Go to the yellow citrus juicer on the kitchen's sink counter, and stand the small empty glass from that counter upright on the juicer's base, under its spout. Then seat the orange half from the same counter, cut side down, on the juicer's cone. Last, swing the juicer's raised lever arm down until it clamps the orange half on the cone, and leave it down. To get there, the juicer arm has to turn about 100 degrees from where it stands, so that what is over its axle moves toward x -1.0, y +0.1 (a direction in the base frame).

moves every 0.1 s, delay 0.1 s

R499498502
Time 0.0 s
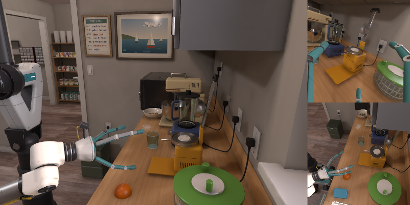C516 R480586424587508549545526415175t500404700i583548700m417548700e336615373

R502500508498499501500t500506500i495497500m505497500
R507503518496498503500t500512500i490494500m510494500
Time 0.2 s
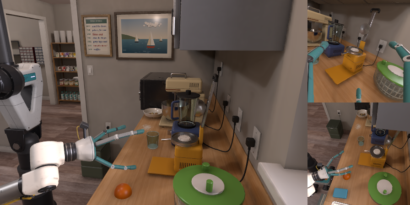C516 R480586424587508549545526415175t500404700i583548700m417548700e336615372

R515506533492496506500t500512500i490494500m510494500
R522510547489494509500t500507500i495497500m505497500e553503502
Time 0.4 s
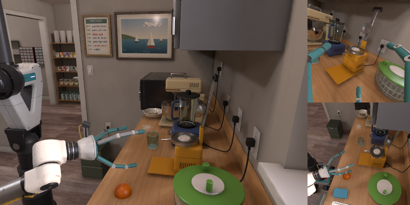C516 R481587426586511549546525415160t500414700i575543700m425543700e338615372

R526512557486493511500t500511502i486492503m514492503e566503508
R526514563484492512500t500502500i499499500m501499500e573502514
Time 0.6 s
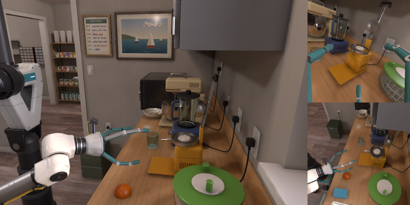C516 R485590434584518552548522415152t500418700i572541700m428541700e346615372

R524514566483491513500t500506501i493496501m507496501e576498517
R520515568483491513500t500520501i476486501m524486501e576494522
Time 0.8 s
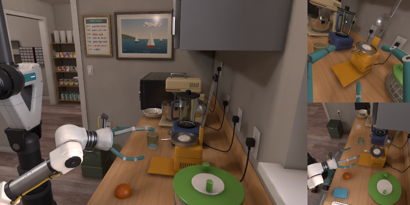C516 R489593445580528553550518415142t500422701i567538701m433538701e357616375

R516515569482490512500t500503500i497498500m503498500e574491526
R512515570482490512500t500491498i510506498m490506498e572488531
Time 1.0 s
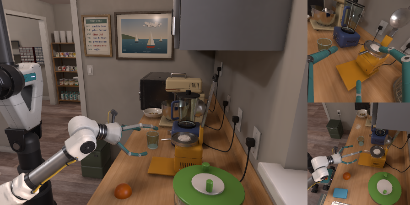C516 R493596455575539554553514416111t500435702i552530702m448530702e370616378

R507515571482489512500e568486535
R503515572482489512500i508505498m492505498e565483540
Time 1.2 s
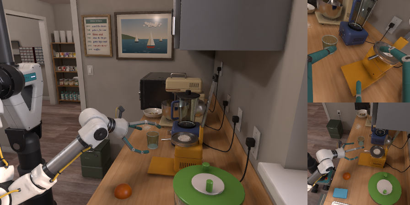C516 R495600467569549554557510418138t500423700i565537701m435537701e382614383

R499515571483489511500e559482542
R496514569483489510500e553481544
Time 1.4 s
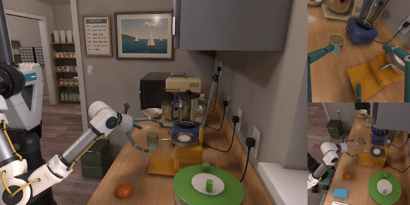C516 R495603478562558553561506421146t500421700i569540700m431540700e392612389

R494512559485490508500e543482540
R494509547489492507500e532484533
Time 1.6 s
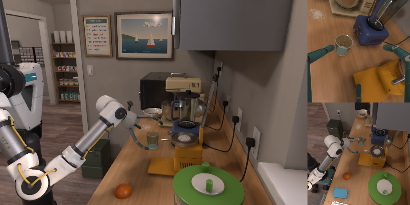C516 R494606489555566551566503425146t500421700i569540700m431540700e402609396

R495505531493494505500e520489522
R497502516496497503500
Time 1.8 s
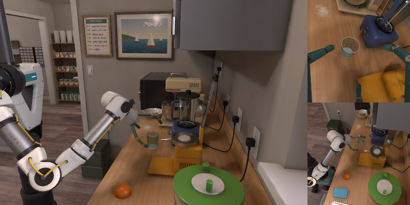C516 R493608496551571549569500428146t500421700i569540700m431540700e408606403

hold
hold
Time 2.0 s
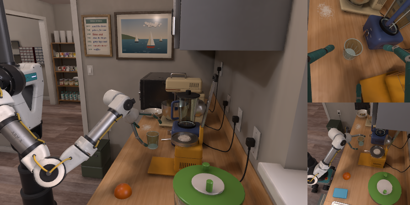C516 R493609498549573548570500429146t500421700i569540700m431540700e410605405

hold
hold
R499499502
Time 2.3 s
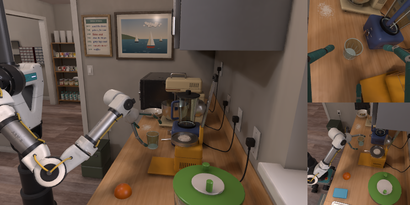C516 R493609498548573548570500429146t500421700i569540700m431540700e411605406

hold
R498498503
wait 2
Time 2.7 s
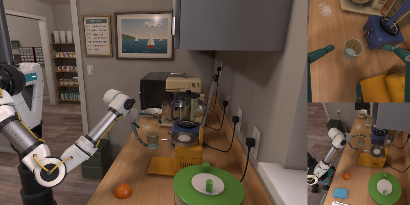C516 R493609499548573548570500429146t500421700i569540700m431540700e411605406

hold
R500500502
R504507505500500499500
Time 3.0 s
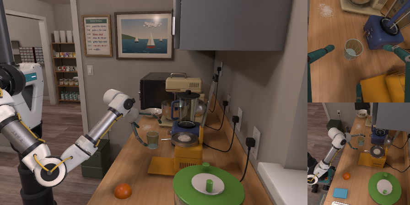C516 R493609499548573548570500429146t500421700i569540700m431540700e411605406

R509516509
R513525515
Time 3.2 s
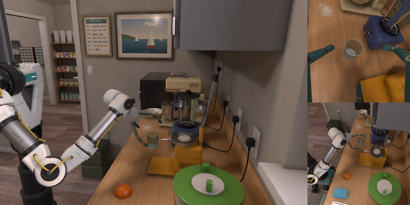C516 R493609499549573548570500429146t500421700i569540700m431540700e411605406

R517531520e497506514
R518534523e498506518
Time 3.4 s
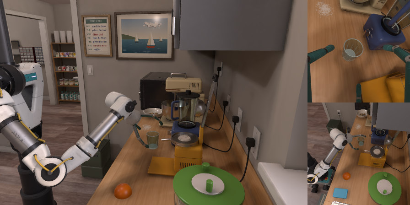C516 R495613501549573548570500429146t500421700i569540700m431540700e410605407

R519534523e498505518
R516528519
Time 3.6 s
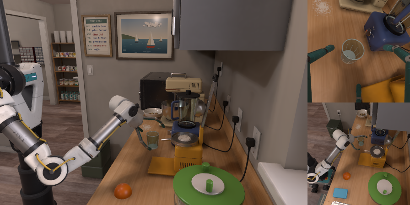C516 R498618504549573548570500429146t500421700i569540700m431540700e410606410

R512522514
R507513509
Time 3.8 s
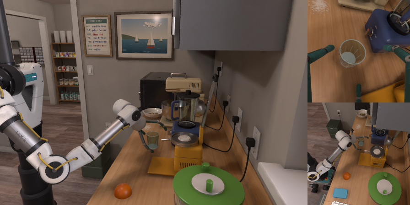C516 R502624508549573548570500429146t500421700i569540700m431540700e410607413

hold
hold
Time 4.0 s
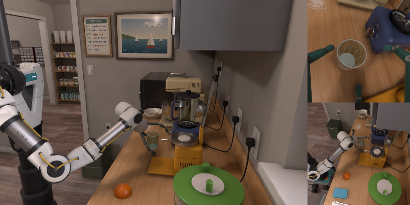C516 R503627509549573548570500429146t500421700i569540700m431540700e410607414

hold
hold
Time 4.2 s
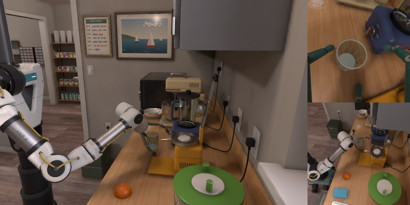C516 R504627510549573548570499429146t500421700i569540700m432540700e410607415

Rt500514501i484491502m498501500
Ri478487503
Rt500513500i478487502m500499500
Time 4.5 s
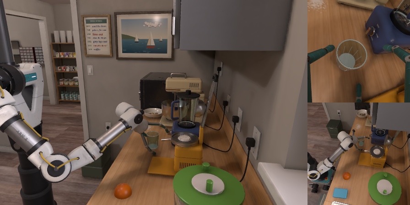C516 R504627510549573548570499429141t500424700i565538700m432540700e410607415

Rt500505499i478487500m517490502
Rt500505499i478488499
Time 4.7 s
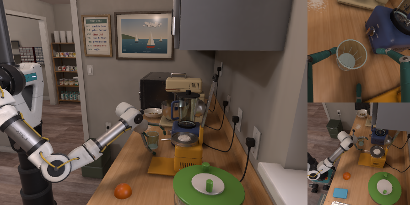C516 R503627510549573548570499429121t500434700i548528702m432540700e410607415

Ri479488497
R499499501t500503499i481489497
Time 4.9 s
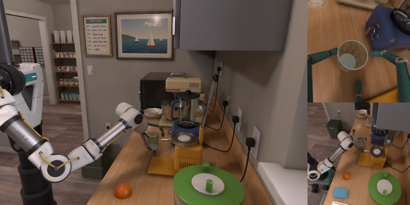C516 R504627510549573548570500429098t500437699i534520702m445532701e410607415

Rt500502500i483490497
Ri485491498
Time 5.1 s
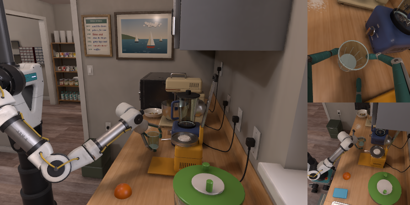C516 R504627510549573548570500429085t500438699i522513700m448530702e410607415

Rt500500501i484489496
Ri484487495
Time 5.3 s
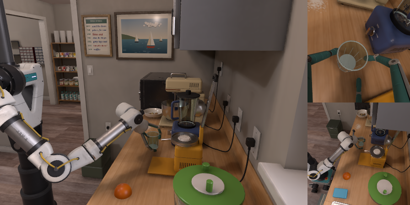C516 R504627510549573548570500429082t500437699i516511700m448530702e410607415

Rt500503502i484485493
Rt500507502i484483492
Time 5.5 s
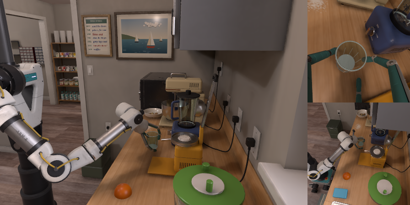C516 R504627510549573548570500429080t500434699i511509699m448530702e410607415

Rt500511501i485481491
Rt500515499i486483492m520488499
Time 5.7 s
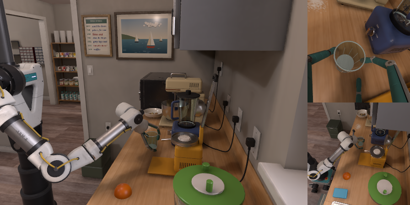C516 R504627510549573548570499429079t500432700i507506698m448530702e410607415

Ri487482492m520488500
Ri489480493m521487498
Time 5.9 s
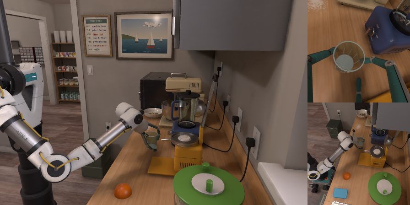C516 R504627510549573548570499429074t500433700i506506697m453527702e410607415

Ri490478493m519489498
Ri491476493m518490498
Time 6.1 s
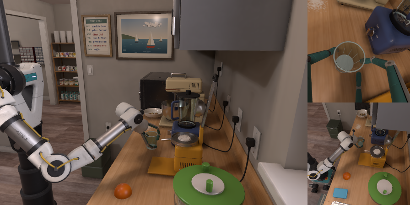C516 R504627510549573548570499429062t500433699i506506697m469518701e410607415

Rm516491498
Ri490476492m515491497
